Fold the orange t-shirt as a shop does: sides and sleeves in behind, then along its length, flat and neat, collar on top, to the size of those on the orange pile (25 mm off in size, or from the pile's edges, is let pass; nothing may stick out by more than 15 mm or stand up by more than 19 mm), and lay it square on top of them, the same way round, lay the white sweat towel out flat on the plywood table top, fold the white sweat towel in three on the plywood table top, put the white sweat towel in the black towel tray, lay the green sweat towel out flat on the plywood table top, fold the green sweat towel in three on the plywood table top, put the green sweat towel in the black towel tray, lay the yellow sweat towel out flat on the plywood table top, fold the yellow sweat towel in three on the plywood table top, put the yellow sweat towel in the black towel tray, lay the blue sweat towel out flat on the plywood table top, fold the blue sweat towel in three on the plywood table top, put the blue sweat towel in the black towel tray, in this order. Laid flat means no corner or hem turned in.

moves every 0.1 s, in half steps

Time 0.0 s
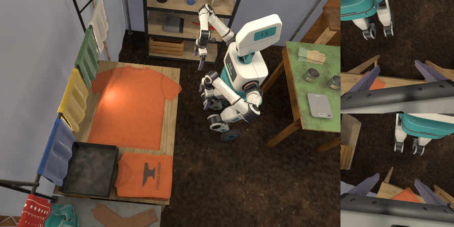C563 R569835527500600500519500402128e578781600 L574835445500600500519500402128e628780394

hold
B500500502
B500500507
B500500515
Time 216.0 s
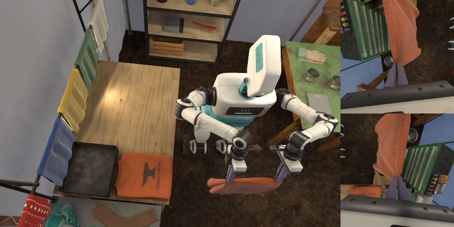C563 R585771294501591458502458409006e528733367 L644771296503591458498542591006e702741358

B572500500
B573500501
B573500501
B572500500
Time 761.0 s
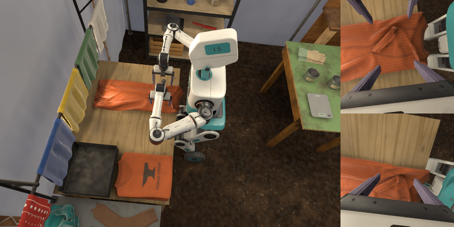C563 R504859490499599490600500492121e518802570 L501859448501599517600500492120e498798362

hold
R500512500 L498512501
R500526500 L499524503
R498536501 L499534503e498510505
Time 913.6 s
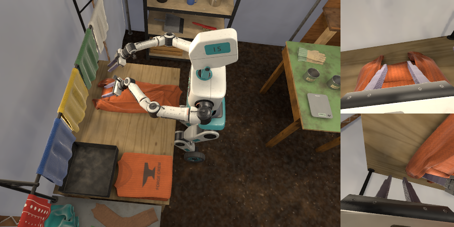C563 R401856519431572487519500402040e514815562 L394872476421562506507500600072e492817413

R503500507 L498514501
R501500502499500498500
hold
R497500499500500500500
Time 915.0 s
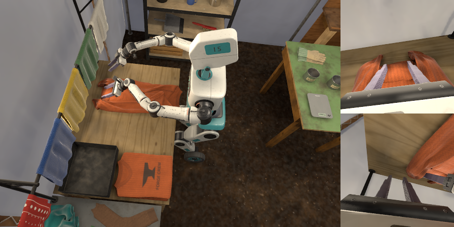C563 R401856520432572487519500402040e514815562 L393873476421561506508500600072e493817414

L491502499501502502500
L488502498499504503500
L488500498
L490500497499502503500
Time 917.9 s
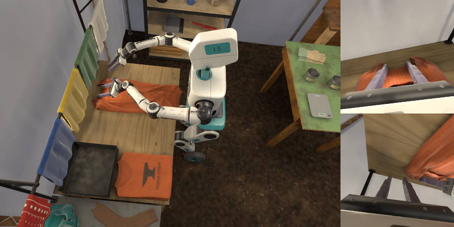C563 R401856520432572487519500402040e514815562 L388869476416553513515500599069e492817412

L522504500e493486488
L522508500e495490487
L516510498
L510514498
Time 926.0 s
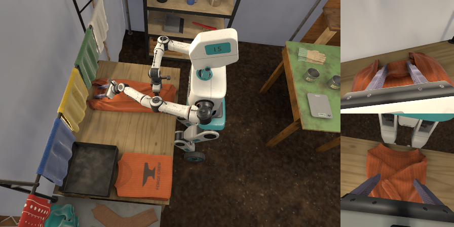C563 R500864469514599499493500400120e503807543 L380873476417553516518499598068e496819424

hold
hold
R498506501
R501514502499500503503
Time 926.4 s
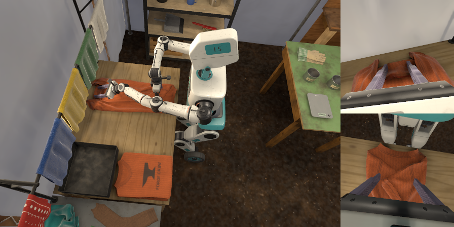C563 R500864469514599499493500400120e503807543 L380873476417553516518499598068e496819424

R503522503500500504500
R504526505500500506500
R504528505500500506500
R506528504500500506504
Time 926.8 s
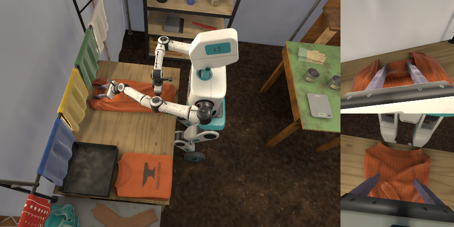C563 R501869469509600499493500400123e503809544 L380873476417553516518499598068e496819424

R505524502500500506500
R505520502500500504500
R503514503
hold
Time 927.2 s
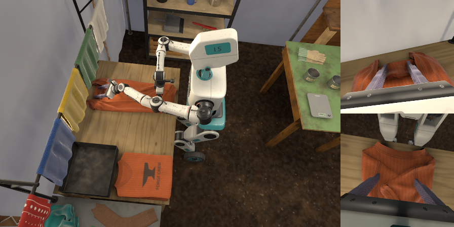C563 R503873470506600499493500400124e504811545 L380873476417553516518499598068e496819424

R498502501500500500500
hold
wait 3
R496502500
hold
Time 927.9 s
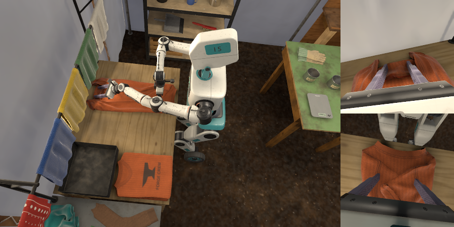C563 R502874470506600499492500400124e504811546 L380873476417553516518499598068e496819424

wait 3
R500504500
hold
hold
R497502499
hold
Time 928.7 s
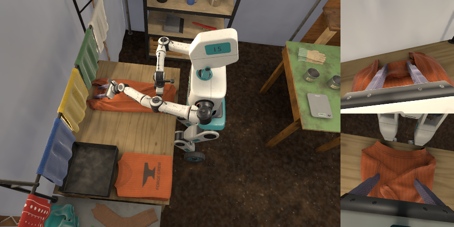C563 R503874470506600499493500400124e504812545 L380873476417553516518499598068e496819424

R498504501
hold
R498504501
R498504501
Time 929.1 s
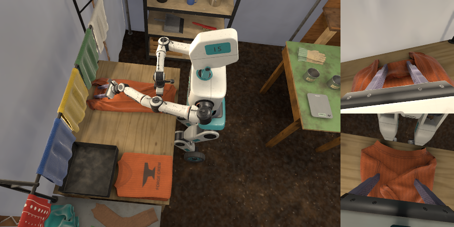C563 R503875470506600499493500400124e504812545 L380873476417553516518499598068e496819424

R502506499
R506506500
R510506498
R512504497500500500500
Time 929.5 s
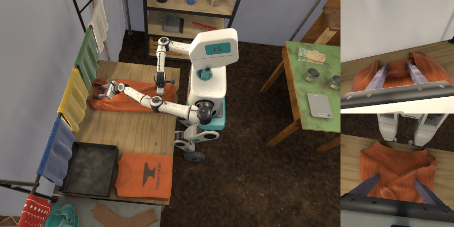C563 R504875470505600499492500400124e504812545 L380873476417553516518499598068e496819424

R514504497
R514504497
R514504498
R514504498
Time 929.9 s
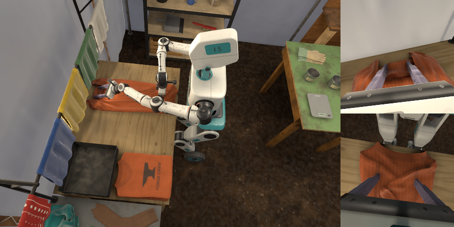C563 R506875469505600499492500400124e504813545 L380873476417553516518499598068e496819424

R514504498
R514504497
R514506497
R514506498
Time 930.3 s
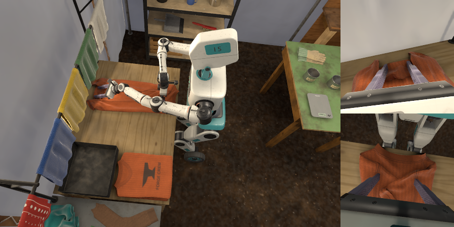C563 R509875469505600499492500400124e504813544 L380873476417553516518499598068e496819424

R514504498
R516506498
R516506498
R514504498
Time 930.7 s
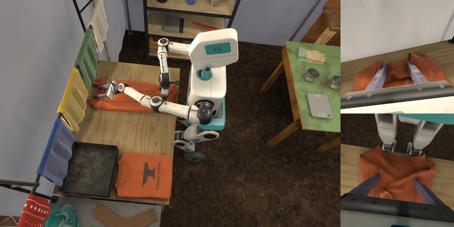C563 R511875468504600499492500400124e504813544 L380873476417553516518499598068e496819424

R516504496
R516506496
R514504498
R514504498
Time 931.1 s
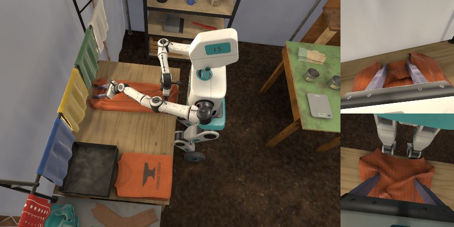C563 R514875468505600499493500400124e504814543 L380873476417553516518499598068e496819424

R512504497
hold
hold
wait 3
L504506494497498497503
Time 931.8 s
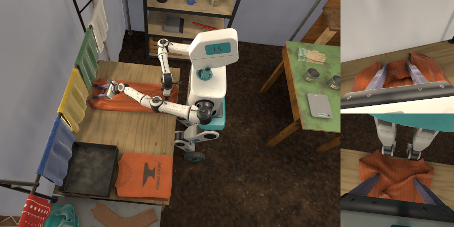C563 R515875468505600499492500400124e503814543 L380873476417553516518499598068e496819424

L506498493496498495505
L508488493
R504504500 L509478494496500495510
L510474494496500495500
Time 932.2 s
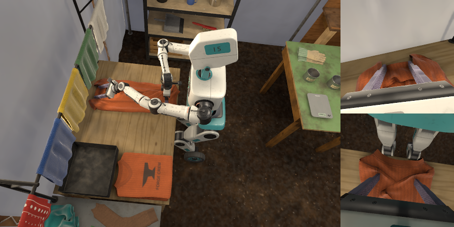C563 R515875468505600499493500400124e503814543 L382871475418555514517501598078e494816419

L513472495498498494507
L515470494499498492500
L517470493499500492506
L516472491500500494500
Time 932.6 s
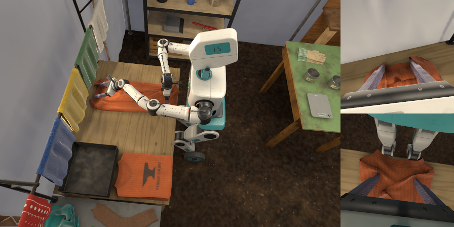C563 R515875468505600499493500400124e503814543 L385864474421560513517501599091e491811413

L515476490500498494505
L516478491500498494500
L516478491498500494504
L513482490498500494500
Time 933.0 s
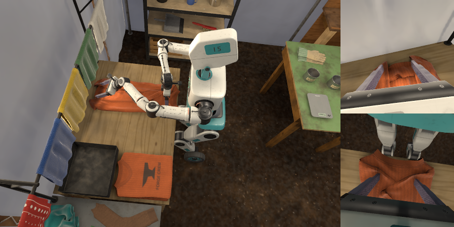C563 R515875468505600499493500400124e504814543 L388859471423563512516501599100e490807408

L512486493
L507492495501498497500
hold
L501502502499500498500
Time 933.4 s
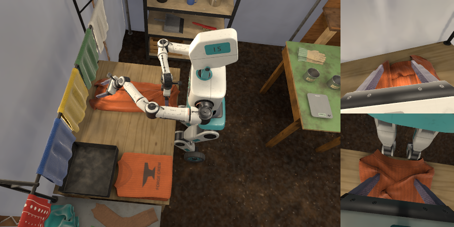C563 R515875468505600499493500400124e504814543 L390857470424565511515501599100e490805406

hold
hold
R502500499 L512496493499504498500
R502494499500498500500 L525492488498508494500
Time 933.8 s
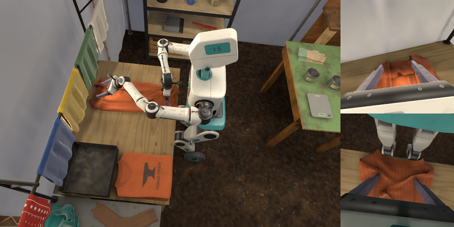C563 R515875468505600499493500400124e503814543 L391857470425565512517502599100e489805405

R502490499500496500500 L532492483497512493500
R501488502500494500500 L536494483497512493503
R498486501500494500500 L536492481499512492500
R498486501500494500500 L537490481498514490504
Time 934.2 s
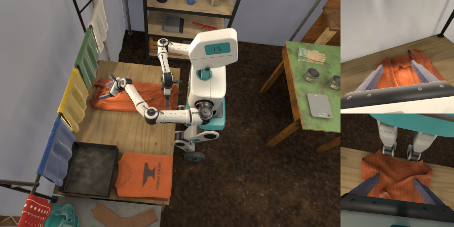C563 R515873468505600499496500400124e503812542 L399855466430569517525502597103e489803394

R498484501500494500500 L541492479496514489500
R498484501500496500500 L544494480496514489500
R496486501500494500500 L544492480496516489500
R496486501500494500500 L546492479497516488503
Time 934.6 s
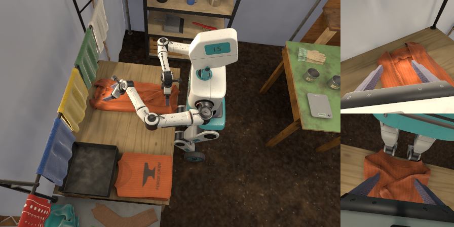C563 R515869468505600500501499400124e503810542 L408853462438575522536503593104e490800384

R496484501501494502500 L548494481497516488500
R496486501501494502500 L551496482495518487500
R496488501500492500500 L551496482495518487500
R494488502500492500500 L552496483495518487504e511484468
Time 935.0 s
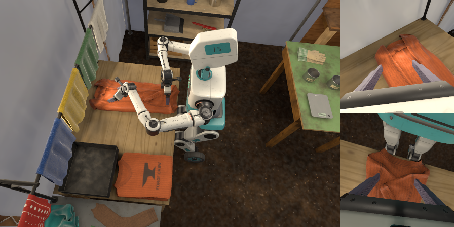C563 R514866468504600500506500400124e503809542 L419852458448581527548502588107e492798375

R494490502501490502500 L552498485495520487500
R494490502501486502500 L554500485493520488500
R491492506498478501500 L555502486492522490500
R491492510499472503500 L556502488493524492504
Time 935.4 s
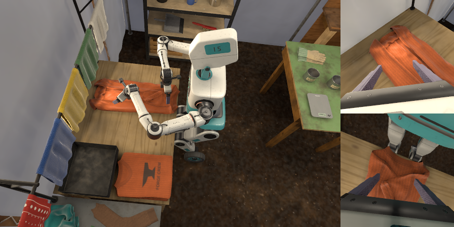C563 R512864469503600500517499402124e503807543 L431852455459586530561501579111e495796368

R491492515499470503500 L555504486491524493500
R487492516499470503500 L555504486491524493500
R487492520497470503500 L558504488491524493500
R486494523497468503500 L558506489490524491504
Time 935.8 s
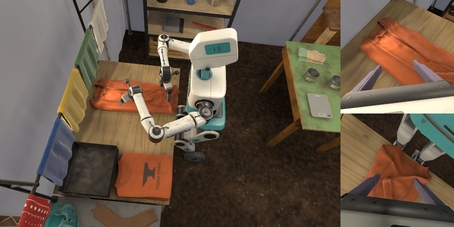C563 R510862472501600499539499408124e504806547 L443852452469590531575503566115e497795363

R484494524499468503500 L558506489490524491500
R484494526499470503503 L556508490491524493500
R484494526499470503500 L554508489491526493500
R484496526499470503500 L555508491490526491504
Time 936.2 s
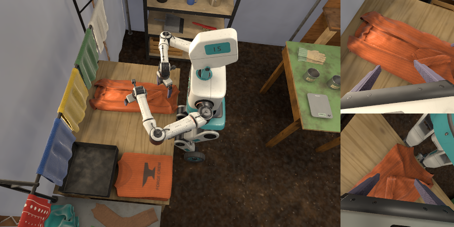C563 R506861478500600498560498420127e507806554 L455854450479593529586503551119e499795361

R484498526499470503500 L553510492490524491500
R484498526500468504500 L553510492491524493503e502490499
R484498524500470504500 L552510494491524493500e500494500
R485498521499470503500 L548508496491524493500e499496503
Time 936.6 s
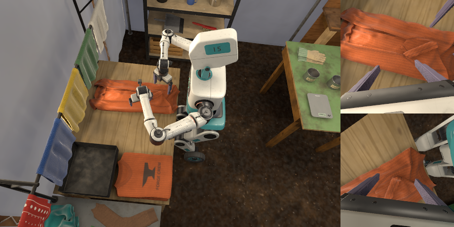C563 R503860483498600496577499436127e511806560 L467856448489596526594502534126e499794360

R486500519496470501500 L548510496491522495500
R486502519496472501500 L548510496492520497500
R484502519498474501500 L548510496493518499500
R484506519498472501500 L549512498496518500500
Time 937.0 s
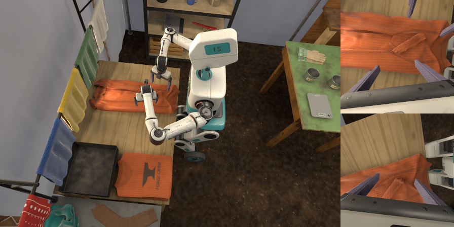C563 R500860488498600494589499454127e514807565 L477858447495598521598501519126e499794360

R485508517498472501500 L547514498496518500500
R485510517499474503500 L544514497495518498500
R487510516497476503500 L540516499495516498500
R488512513496478501500 L534516499495516498500
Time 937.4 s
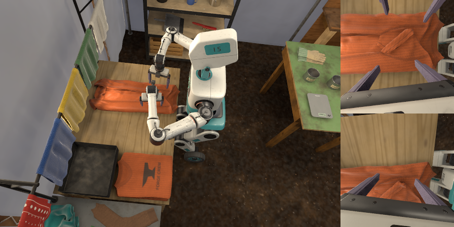C563 R497863491498600492596499473127e517808568 L487861447498598518600501506126e499795360

R491512510498478501500 L525516498496516500500
R495514509498478501500e509502507 L519518499496514500500
R498516505498482501500e507498506 L513520499496512500500
R499518503498486501500e506506504 L505522502497510499500
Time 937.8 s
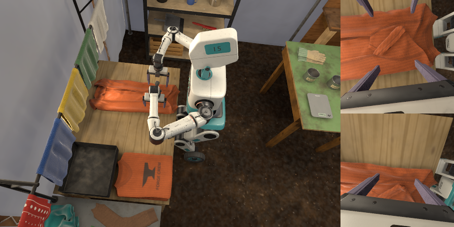C563 R495865493499599490599499489127e519809571 L491865447500599515600501495126e498796362

R498524501e502510499 L500526500
R497530499e502512499 L500530500
R500536500 L502536499
R503534501500500500500 L500532500
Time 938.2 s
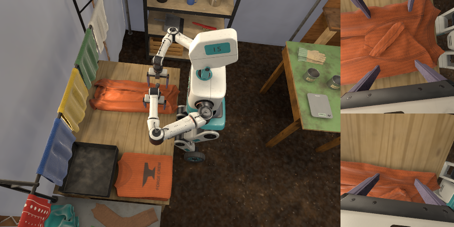C563 R495872493500599489600499492127e520812571 L492871447501599514600500492126e497799362

R500522500 L500520500
R500508500
L500500500
hold
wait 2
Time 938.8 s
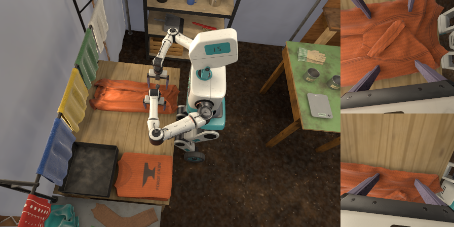C563 R495875493500599489600499492127e521813571 L492874447501599514600500493126e497801362

hold
R502500499 L500498500
hold
hold
R500500500
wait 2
R500502500 L500504500
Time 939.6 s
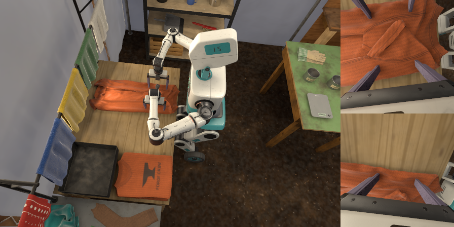C563 R495875493500599489600499492127e521813571 L491874447501599514600500493126e497800362

R500504500
L500506500
hold
R500504500 L501504502
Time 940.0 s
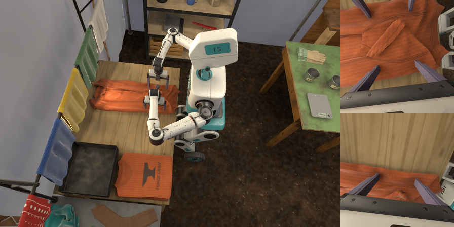C563 R495875493500599489600500492127e521813571 L492875447501599514600500493126e497801362

L499504503
hold
L500504500
hold
R500504500
R501504504 L499504496
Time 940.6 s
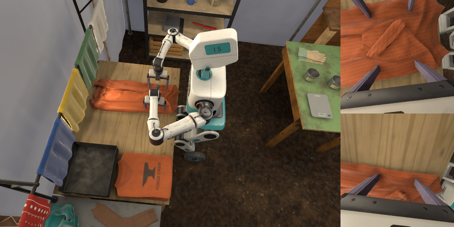C563 R495875493499599489600500492127e521814571 L492875447501599514600500493126e497801363

R502504506 L500504494
R500504506 L499504492
R501504508 L499506492
R501506508 L499506492
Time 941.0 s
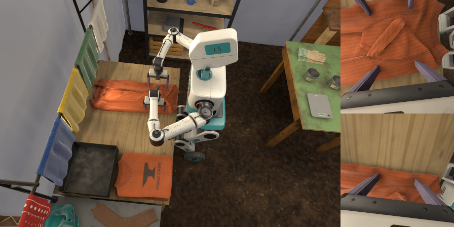C563 R495875494499599489600500492127e522814572 L491875446501599515600500493126e498801361

R501506508 L500506489
R501504508 L500506489
L499506492
R501506504
R501506504
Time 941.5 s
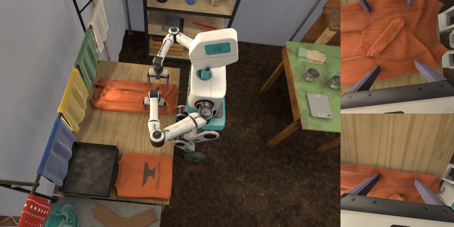C563 R495875495499599489600500492127e522813573 L491875444501599515600500493126e499801360

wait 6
L500506496
R507504501 L504506494
R513504501 L510506494
R518506501 L515506494
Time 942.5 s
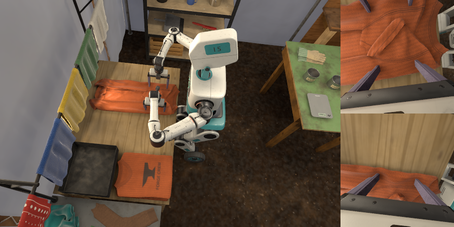C563 R496875495499599489600500492127e523813573 L492875444501599515600500493126e499801360

R520506501 L517506495
R519504499 L517506495
R519506499 L518506497
R519506499 L518506497
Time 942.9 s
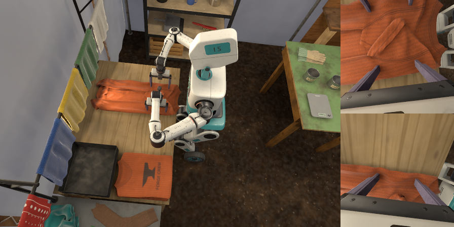C563 R500875495499599489600500492127e523814574 L495875444501599515600500493126e499801359

R522504500 L517506495
R522504500 L517506495
R519506499 L520506496
R519506499 L518506497
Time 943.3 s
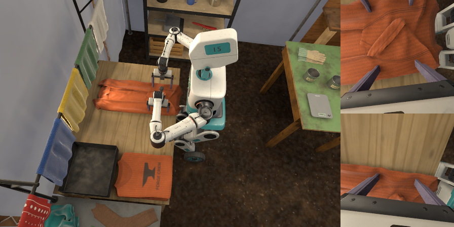C563 R504875494499599489600500492127e524814574 L499875443501599515600500493126e499802359

R519504499 L517506495
R520504501 L517506495
R520506501 L517506495
R519506499 L517506495
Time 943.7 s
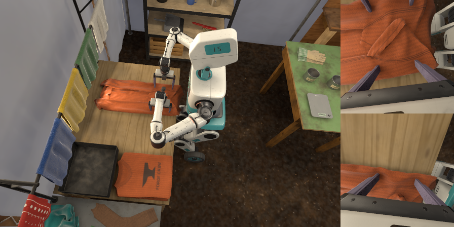C563 R507875494499599489600500492127e525814574 L502875443501599515600500493126e500802358

R521504498 L517506495
R521504498 L518506497
R520506501 L518506497
R520506501 L517506495
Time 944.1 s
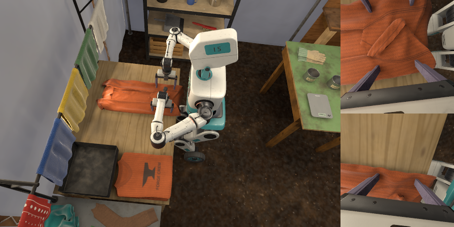C563 R511875494499599489600500492127e525815575 L505875443501599515600500492126e500802358

R522504500 L517506495
R521504498 L517506495
R519504499 L517506495
R519504499 L517506495
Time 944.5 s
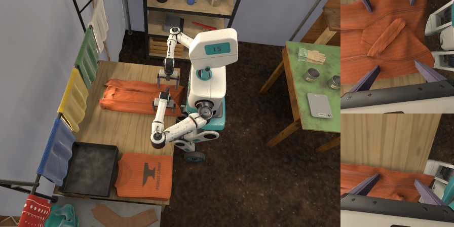C563 R514875493499599489600500492127e525815575 L508875442501599515600500492126e500802358

R519506499 L518506497
R515506500 L514506497
hold
hold
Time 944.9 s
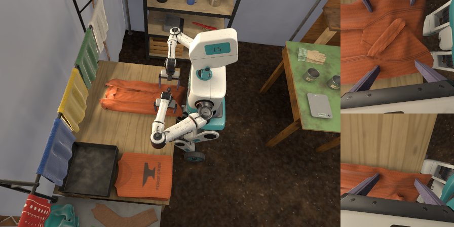C563 R517875493499599489600500492127e525815575 L510875442501599515600500492126e500802358

hold
R503494501 L501494497
R503482501 L500484496
R498472501 L499472496498500501500
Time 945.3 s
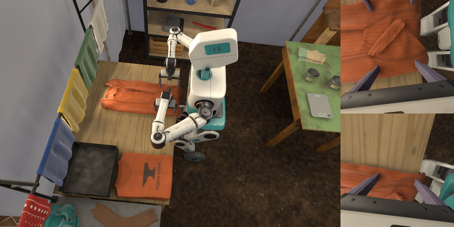C563 R517873493500599489600499492127e525814575 L511873441501599514600500493126e500801358

R496464501 L497466499
R496462501 L496464500
R498464501 L496464500
R498470501502498499500 L497468499
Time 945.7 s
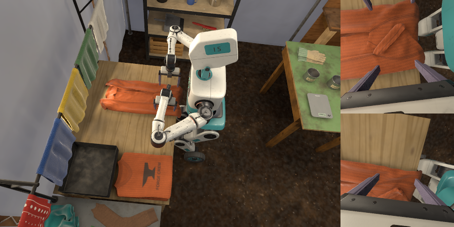C563 R516865493500599489600499492127e524810574 L510865441501599514600500493126e500797358

R498474501 L499474498
R498486501
L500496500
L500500500499500498500
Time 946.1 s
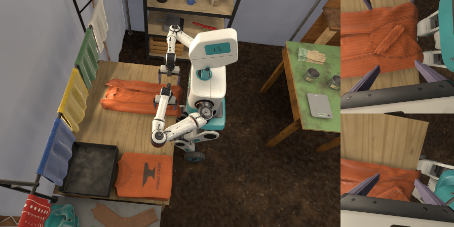C563 R516862494500600490600499493127e523808574 L510862441501599514600500493126e500795357

hold
hold
hold
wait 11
R484496504498504501497 L485496500503498501500
